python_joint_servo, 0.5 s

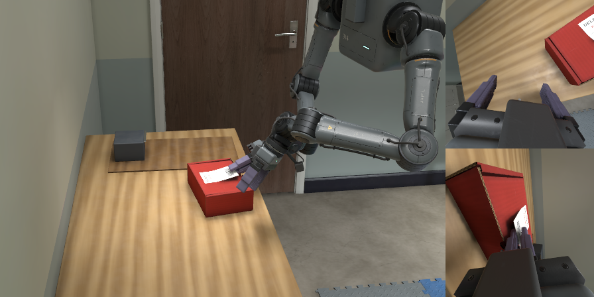R joints 14 9 -76 82 64 -32 -70, 491 -4 92, 93 0 -37, 37 0 93, 9. L joints 16 38 -29 110 -51 -64 46, 522 226 157, 58 0 -82, -58 -70 -41, 93. Torso joints 555. Base. Camera 1010 1579 948, -26 -87 -42, -96 29 1
right.servo_j([0.245, 0.162, -1.323, 1.436, 1.123, -0.566, -1.219])
right.gripper.move(0.009)
left.servo_j([0.283, 0.666, -0.514, 1.919, -0.891, -1.109, 0.798])
left.gripper.move(0.093)
torso.move(0.555)
base.move(0.000, 0.000, 0.000)

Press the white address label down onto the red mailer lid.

right.servo_j([0.212, 0.179, -1.339, 1.530, 1.191, -0.587, -1.307])
right.gripper.move(0.000)
left.servo_j([0.287, 0.664, -0.514, 1.916, -0.891, -1.108, 0.796])
